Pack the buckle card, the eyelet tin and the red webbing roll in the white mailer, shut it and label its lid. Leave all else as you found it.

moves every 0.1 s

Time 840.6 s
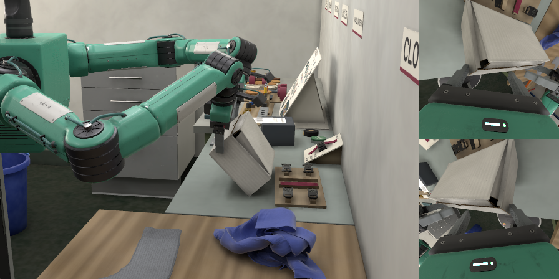C516 R510590582501587549483549414093e446570493 L518588618486588454490452413093e469549718

R480510507500500484500 L479510500495500485500e489501530
R479513507499499482500 L477512500495501483500e488502530
R478515508499499481500 L477514500495501482500e488506528
R479517508499499481500 L477516500495500481500
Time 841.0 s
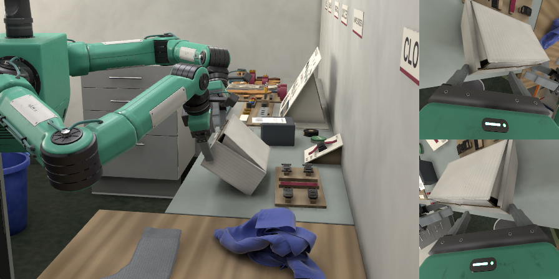C516 R503595584522586546495548412093e437572486 L510593620507586450478452415093e464549730

R480518507499500481500 L478518500495500481500
R482518507499499481500 L480518499495501482500
R484518507500499482500 L483517499496501483500
R486518506500499484500 L484517499496501484500
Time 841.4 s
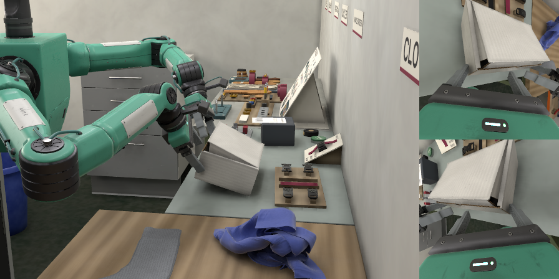C516 R495604585547578542508543410093e428575480 L503602621532578446465457417093e459552739

R488516506500499485500 L486516498496501486500
R490515506499498487500 L488515498496502487500
R491515506500498488500 L490514498496502488500
R493512505500499490500 L491512497496502490500
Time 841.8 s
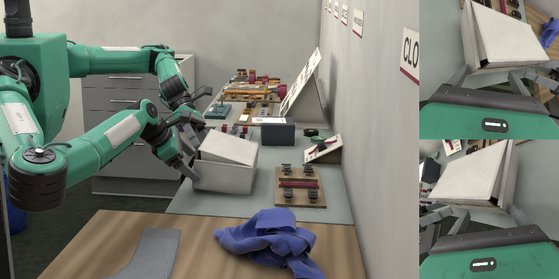C516 R492611586560569540516538409093e423579478 L499609622545569444457462418093e457560743

R494510505500499491500 L492509497497501492500e496517504
R495506505501498494500 L494506497498501495500
R495503504501498496500 L495503498498501497500
R493497497 L492499505498502498500
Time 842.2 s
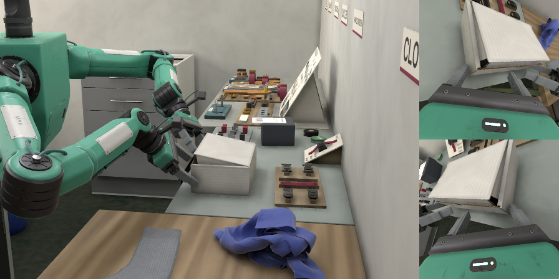C516 R490613586565565539519536409093e420582478 L498611622550565443454464419092e456565744

R490490491 L487494515
R487476488 L480484523
R487465491 L476476526e480483526
R495457499497498502500 L483468530498500502500e476475529
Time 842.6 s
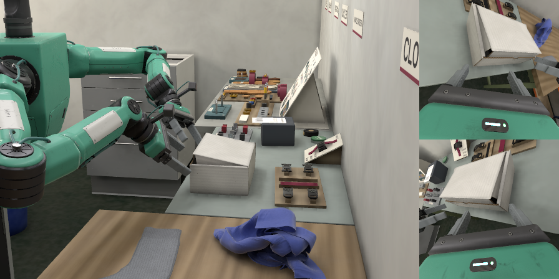C516 R485603582565565540520536409092e415575474 L490604631549564441453463420092e449562754

R505457507493495504460e528484509 L497466534497500505460e472470530
R514465513489493506460 L511472542495500508460
R517477517486492508460 L520483547494499510460
R519484520485491509460 L525491549493499511472
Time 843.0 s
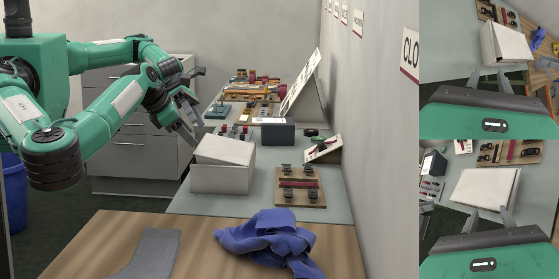C516 R491591586556575536525526407051e430570481 L494595646543565438458454422039e436552767

R520487521485491508460 L526496548492499511500
R519490521485492508471 L527498548491499511500
R516494519485492508500 L527499547491499512500
R513502515486492507500 L527500547492500513500
